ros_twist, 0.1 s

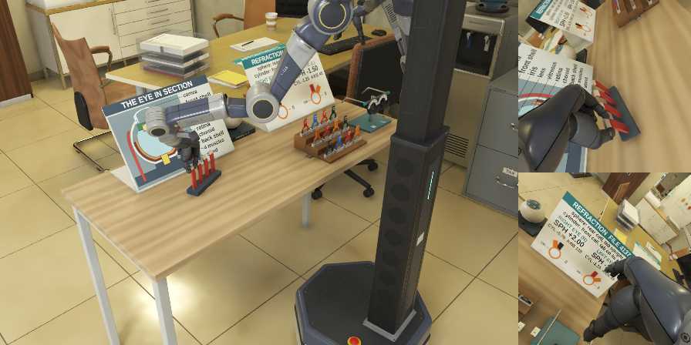R 349 -348 348, 0 0 -100, 100 0 0, 96, tips 15 -12 123, 21 106 124, 4 106 125, -13 107 122, -28 104 102. L 448 406 97, 0 0 -100, -24 97 0, 6, tips 15 -31 125, 15 -61 126, 6 -44 74, -10 -40 66, -22 -39 60. Base. Camera -599 1264 891, 56 -64 -52, -76 -65 -2

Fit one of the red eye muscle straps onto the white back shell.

right_twist: {linear: {x: 0.000, y: 0.000, z: 0.000}, angular: {x: 0.00, y: 0.00, z: 0.00}}
right_gripper: {position: 0.096}
right_thumb: {thumb_x: 0.000, thumb_y: 0.000, thumb_z: 0.000}
right_index: {index_x: 0.000, index_y: 0.000, index_z: 0.000}
right_middle: {middle_x: 0.000, middle_y: 0.000, middle_z: 0.000}
right_ring: {ring_x: 0.000, ring_y: 0.000, ring_z: 0.000}
right_little: {little_x: 0.000, little_y: 0.000, little_z: 0.000}
left_twist: {linear: {x: 0.000, y: 0.000, z: 0.000}, angular: {x: 0.00, y: 0.00, z: 0.00}}
left_gripper: {position: 0.000}
left_thumb: {thumb_x: 0.000, thumb_y: -0.014, thumb_z: 0.003}
left_index: {index_x: 0.000, index_y: 0.000, index_z: 0.000}
left_middle: {middle_x: 0.000, middle_y: 0.000, middle_z: 0.000}
left_ring: {ring_x: 0.000, ring_y: 0.000, ring_z: -0.010}
left_little: {little_x: 0.000, little_y: 0.000, little_z: 0.000}
cmd_vel: {linear: {x: 0.000, y: 0.000}, angular: {z: 0.00}}
